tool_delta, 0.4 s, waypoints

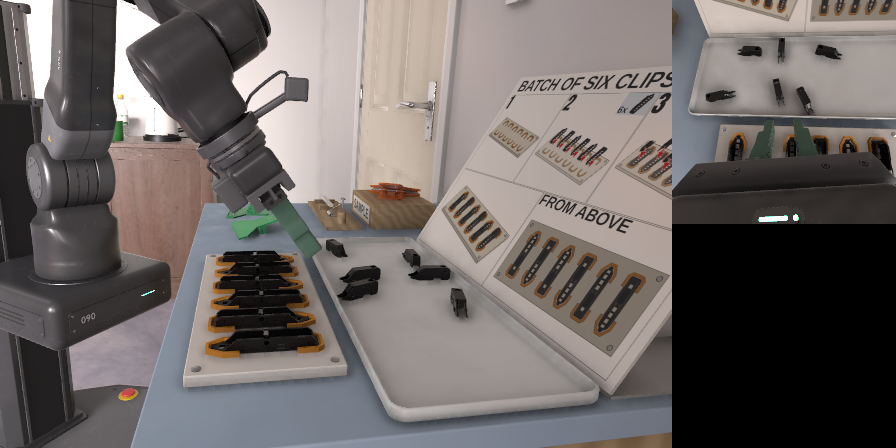R -29 152 522, 56 81 17, 30 0 -95, 26. Camera 214, 1 24 97, 100 -4 0

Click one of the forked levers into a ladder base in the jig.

R549494547510498488500
